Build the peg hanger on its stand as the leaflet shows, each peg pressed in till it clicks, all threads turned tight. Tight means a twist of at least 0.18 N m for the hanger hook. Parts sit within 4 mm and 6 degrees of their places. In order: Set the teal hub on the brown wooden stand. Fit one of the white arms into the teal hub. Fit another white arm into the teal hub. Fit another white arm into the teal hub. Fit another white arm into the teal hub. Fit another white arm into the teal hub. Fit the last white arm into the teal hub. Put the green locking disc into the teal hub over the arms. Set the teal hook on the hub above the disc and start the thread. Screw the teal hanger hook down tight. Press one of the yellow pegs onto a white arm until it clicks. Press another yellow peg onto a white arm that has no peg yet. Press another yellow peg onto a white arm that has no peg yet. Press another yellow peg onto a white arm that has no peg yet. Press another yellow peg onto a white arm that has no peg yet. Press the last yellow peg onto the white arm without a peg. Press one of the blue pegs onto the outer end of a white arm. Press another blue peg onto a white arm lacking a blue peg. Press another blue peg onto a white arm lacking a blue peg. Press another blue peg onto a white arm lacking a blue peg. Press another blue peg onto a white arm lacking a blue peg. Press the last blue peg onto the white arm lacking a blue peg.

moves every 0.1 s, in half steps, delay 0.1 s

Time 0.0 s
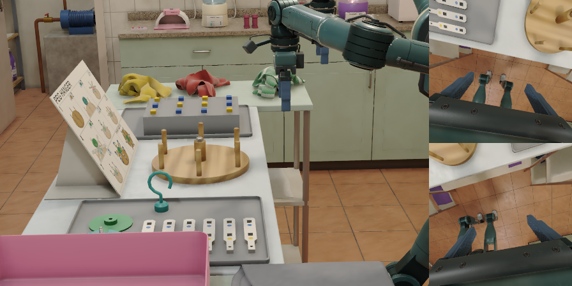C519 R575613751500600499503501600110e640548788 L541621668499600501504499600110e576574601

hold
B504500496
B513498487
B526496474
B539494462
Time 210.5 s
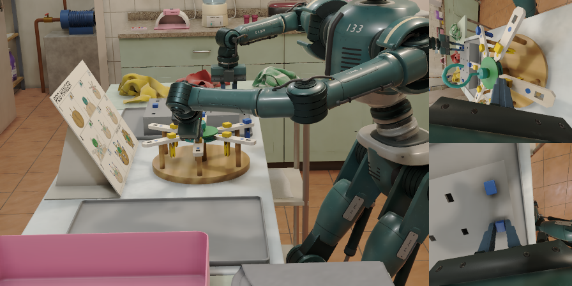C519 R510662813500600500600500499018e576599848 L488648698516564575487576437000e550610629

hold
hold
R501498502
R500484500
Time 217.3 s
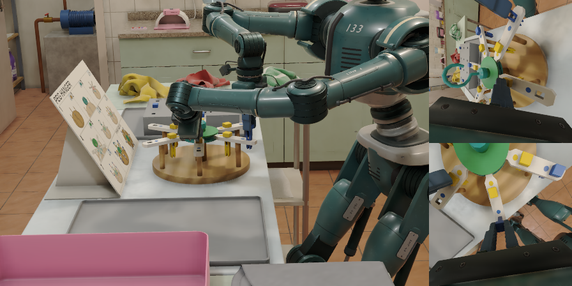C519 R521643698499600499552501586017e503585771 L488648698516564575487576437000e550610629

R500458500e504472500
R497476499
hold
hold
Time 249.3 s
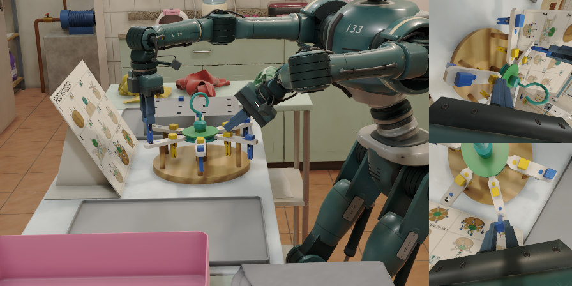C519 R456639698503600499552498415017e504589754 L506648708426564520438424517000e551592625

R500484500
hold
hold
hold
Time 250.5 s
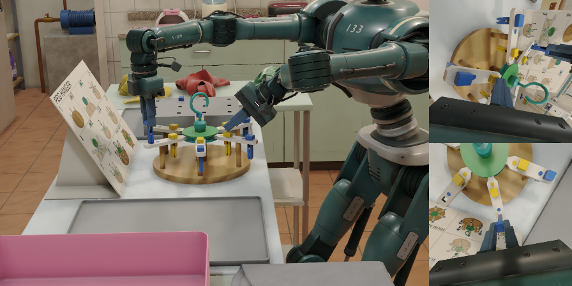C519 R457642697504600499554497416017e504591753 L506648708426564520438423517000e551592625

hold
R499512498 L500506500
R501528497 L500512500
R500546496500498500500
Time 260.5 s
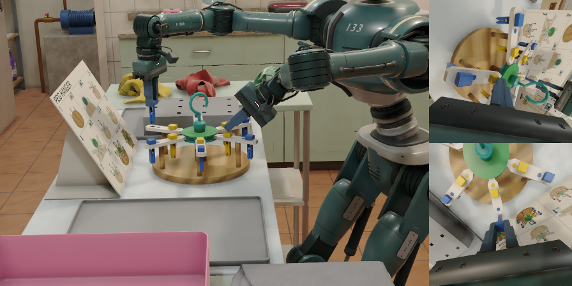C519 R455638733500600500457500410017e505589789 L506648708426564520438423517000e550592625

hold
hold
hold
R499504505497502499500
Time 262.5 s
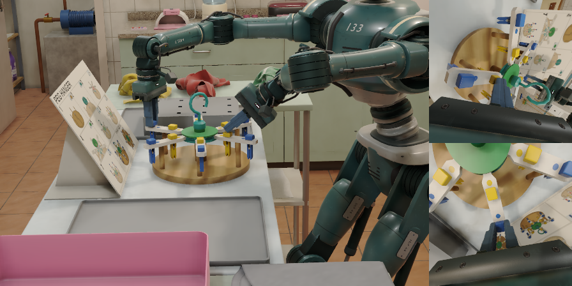C519 R455654734502600497456498410017e505597790 L506649708426564520438423517000e550592625

R500530500
R500530500
hold
R500524500500500500500 L500500500
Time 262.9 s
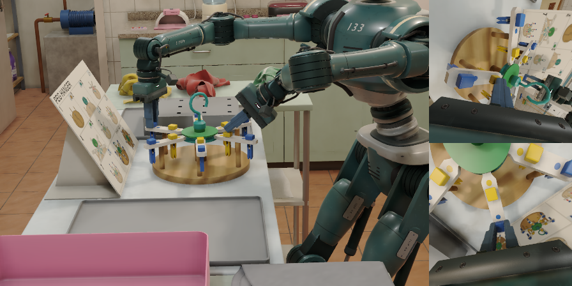C519 R455654734501600497456498410017e505597790 L506649708425564520439423517000e550593625

R500516500 L500496500
R500510500 L497494499
R500504500
R500500500
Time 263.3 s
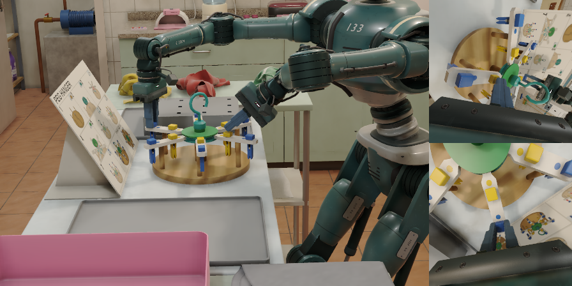C519 R455654734501600497456498410017e505597790 L506648708426564520438423517000e550592625

R500498500
R500494500 L500500500
R500492500
R500492500
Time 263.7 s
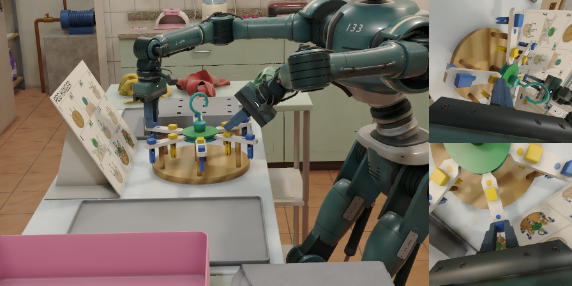C519 R455654734501600497456498410017e505597790 L506648708426564520438423517000e550592625

hold
hold
hold
R500500500 L500486500
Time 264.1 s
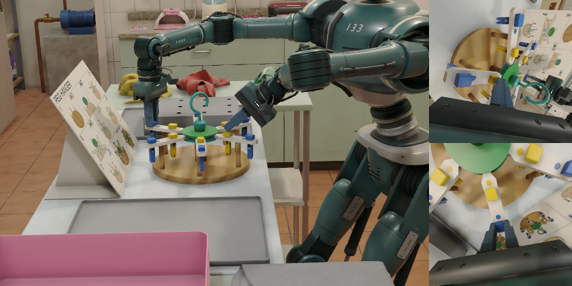C519 R455653734501600497456498410017e505597790 L506648708426564520438423517000e550592625

L501468497500500500532
R500500500 L502452485499500494500
R500500500 L505446469496500486500
R501500502 L508454444493500476500
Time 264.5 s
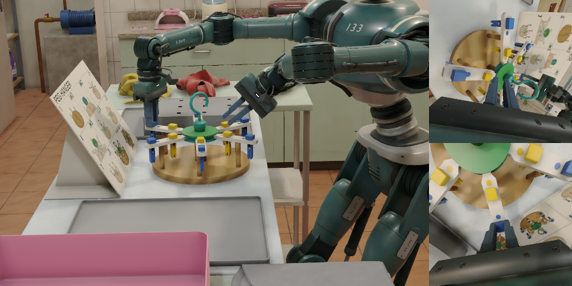C519 R455653734501600497456498410017e505597790 L507639705429568519434427518021e553584621

R502500503499504498500 L513468420491500466500
R503498505499506498500 L514474407490500460500
R504498507500506500500 L515474405489500458500
R504498507500506500500 L516474406489500458500
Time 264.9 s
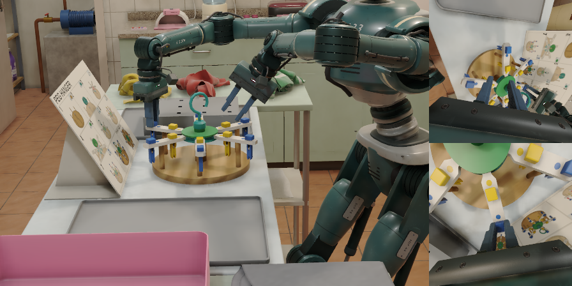C519 R455654735501600497453498412017e505597792 L510633686450586513417449523032e565575610

R504500507499506498500 L518472405489500458500
R503500505499504498500 L518472405489500458500
R502502503 L518474405489500458500
R501502502500502500500 L517474408490500460500e517484494
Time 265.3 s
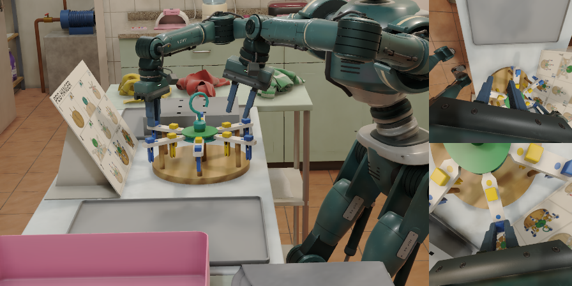C519 R456654736501600497450498413017e506597793 L513626666479597506406478526032e572572604

L516476418490498464500e511486498
L512480439491498473500
L507488461494500483500
L503496482497500490500
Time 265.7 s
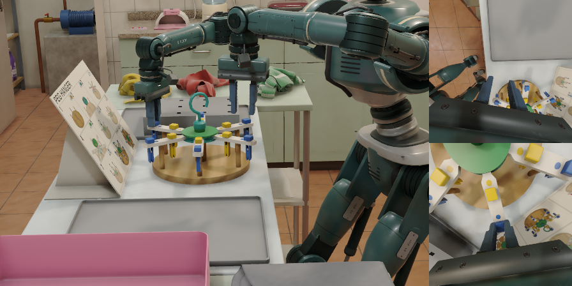C519 R456654736501600497450498413017e506597793 L516622653499600501404498527032e574570604

L501500495
hold
hold
hold
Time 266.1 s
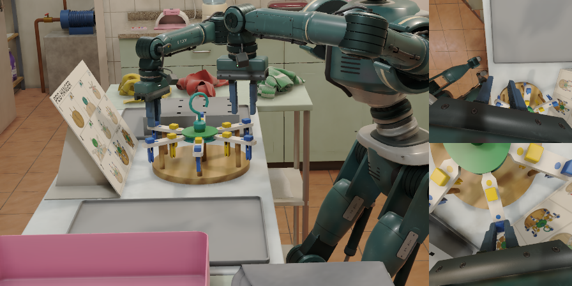C519 R456654736501600497450498413017e506597793 L516622652500600500404500526032e574570604

R500500500500500500515
hold
hold
hold
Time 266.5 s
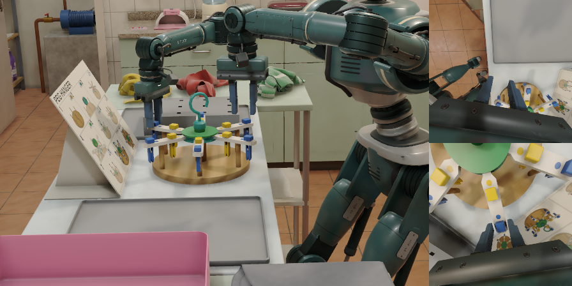C519 R456654736501600497450498413032e506597793 L516622652500600500404500526032e574570604

R500498500
R500488500
R501474502
R505458509
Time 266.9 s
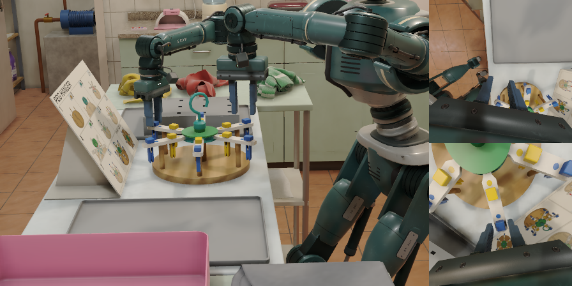C519 R456651736501600497450498413032e506596793 L516622652500600500404500526032e574570604

R511446522
R522442545
R534446568
R542446585499502498500
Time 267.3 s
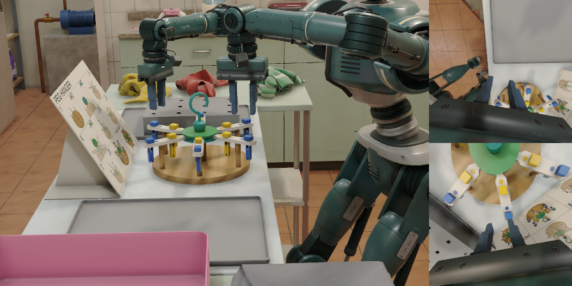C519 R461639745501600497450498413032e509592803 L516622652500600500404500526032e574570604

R544444588
R541450580
R536458567
R524472548
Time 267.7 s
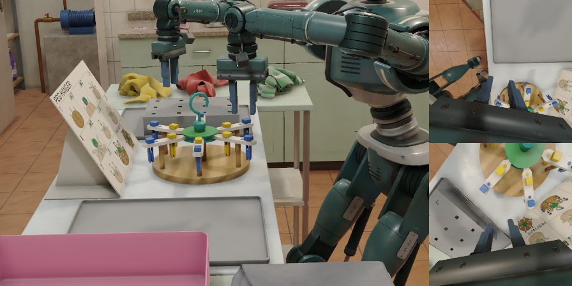C519 R469629762501600496449497414032e519589818 L516622652500600500404500526032e574570604

R513482529
hold
R502498503
hold
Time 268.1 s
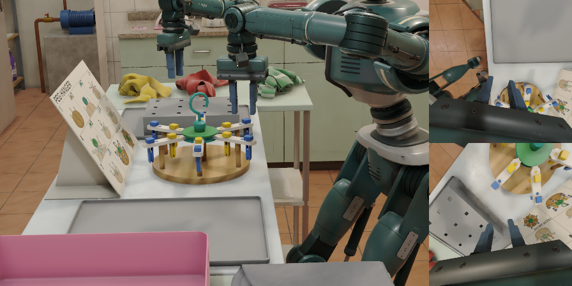C519 R471626766501600496449498414032e521589820 L516622652500600500404500526032e574570604

hold
hold
hold
hold
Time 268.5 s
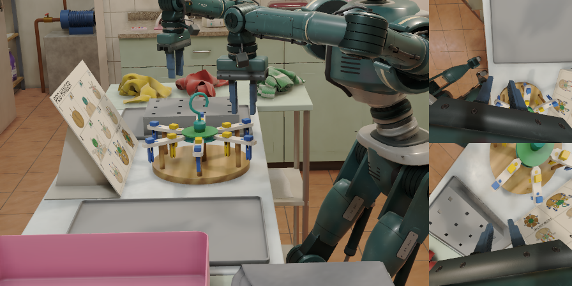C519 R471626766501600497449498414032e521589820 L516622652500600500404500526032e574570604

hold
hold
hold
hold
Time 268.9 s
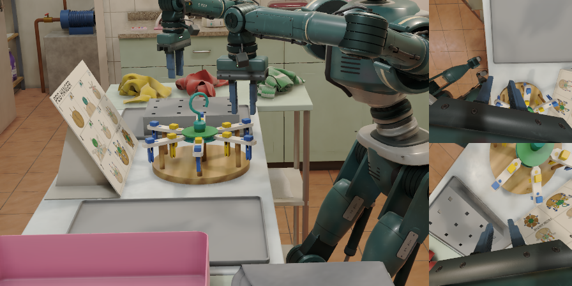C519 R471626766501600497449498414032e521589820 L516622652500600500404500526032e574570604

hold
hold
hold
hold
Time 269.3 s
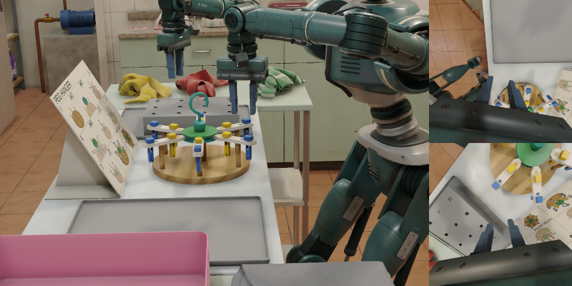C519 R471626766501600497449498414032e521589820 L516622652500600500404500526032e574570604

hold
hold
hold
hold
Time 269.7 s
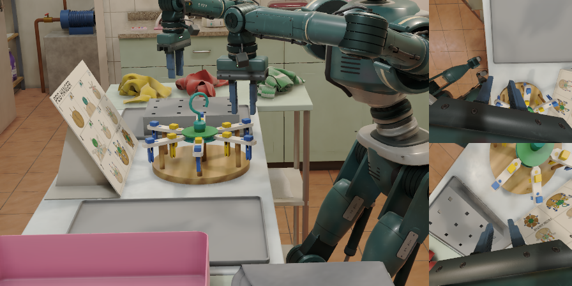C519 R471626766501600497449498414032e521589820 L516622652500600500404500526032e574570604

done
